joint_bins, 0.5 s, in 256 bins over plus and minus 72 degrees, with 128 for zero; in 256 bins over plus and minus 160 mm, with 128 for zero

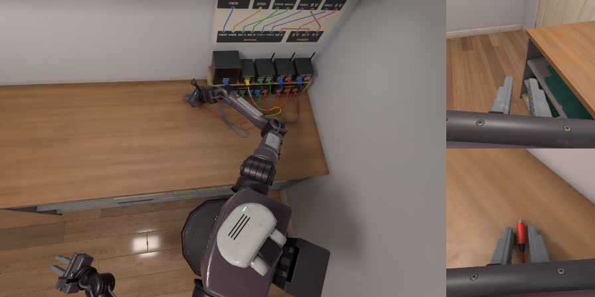R joints -17 56 20 83 -40 -13 58, 515 -583 16, 70 -7 -71, -9 -100 0, 20. L joints 20 75 -37 124 -9 -49 87, 579 299 185, 90 8 -42, 9 -100 0, 21. Torso joints 642. Base. Camera 200 19 1149, 2 -34 -94, -92 -38 12

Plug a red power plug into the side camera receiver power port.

128 128 128 128 128 128 128 0 128 128 128 128 128 128 128 48 128 128 128 128
